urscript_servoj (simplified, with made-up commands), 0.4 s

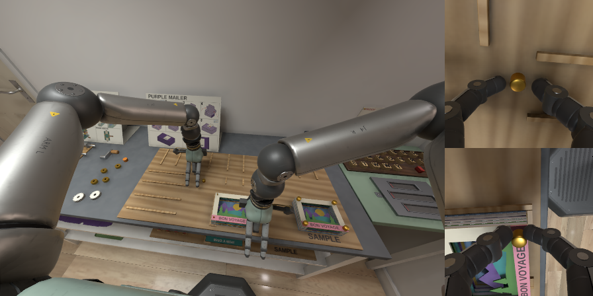R joints 108 21 -111 133 -69 3 19, 351 -74 70, 1 0 -100, -100 0 -1, 9, tips 0 -15 145, 23 100 131, 0 12 146, -23 101 131. L joints 104 26 -124 86 -63 15 -30, 587 183 27, 0 -1 -100, 100 0 0, 25, tips 0 22 145, 23 -103 129, 0 -20 146, -23 -102 129. Torso joints 673. Base. Camera 137 9 605, 72 8 -69, 11 -99 0
right: servoj([1.8922, 0.3694, -1.9296, 2.3194, -1.1992, 0.0518, 0.3359])
right: rq_move(236)
right: set_thumb([0.000, -0.015, 0.145])
right: set_index([0.023, 0.100, 0.131])
right: set_middle([0.000, 0.012, 0.146])
right: set_ring([-0.023, 0.101, 0.131])
left: servoj([1.8182, 0.4510, -2.1566, 1.5058, -1.0972, 0.2585, -0.5201])
left: rq_move(205)
left: set_thumb([0.000, 0.022, 0.145])
left: set_index([0.023, -0.103, 0.129])
left: set_middle([0.000, -0.020, 0.146])
left: set_ring([-0.023, -0.102, 0.129])
set_torso([0.673])
set_base([0.000, 0.000, 0.0000])

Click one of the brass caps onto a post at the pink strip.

right: servoj([1.8945, 0.3979, -1.9362, 2.3350, -1.2012, 0.0480, 0.3217])
right: rq_move(212)
right: set_thumb([0.000, -0.021, 0.145])
right: set_index([0.023, 0.103, 0.129])
right: set_middle([0.000, 0.019, 0.146])
right: set_ring([-0.023, 0.102, 0.129])
left: servoj([1.8154, 0.4500, -2.1588, 1.5008, -1.0983, 0.2619, -0.5224])
left: rq_move(200)
left: set_thumb([0.000, 0.024, 0.146])
left: set_middle([0.000, -0.021, 0.146])
set_base([0.000, 0.000, 0.0002])
